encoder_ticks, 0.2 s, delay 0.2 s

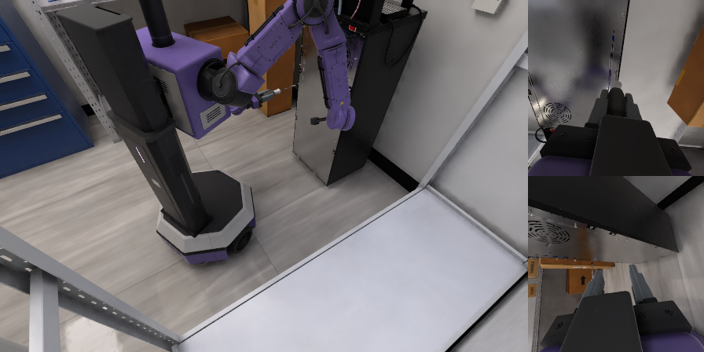R joints 145 25 -45 123 -100 76 57, 440 -445 708, 80 32 -50, -21 -64 -74, 47. L joints 33 24 102 80 -87 49 105, 587 2 560, 92 -38 0, 38 92 6, 29. Torso joints 511. Base. Camera -403 -727 1312, 51 41 -76, 60 -80 -3
3699,2331,1538,3448,908,2912,2699,47,2425,2322,3206,2962,1058,2603,3241,29,511,0,0,2048

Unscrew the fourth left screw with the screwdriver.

3699,2331,1538,3448,908,2912,2700,47,2435,2323,3194,2960,1065,2611,2594,20,511,0,0,2048
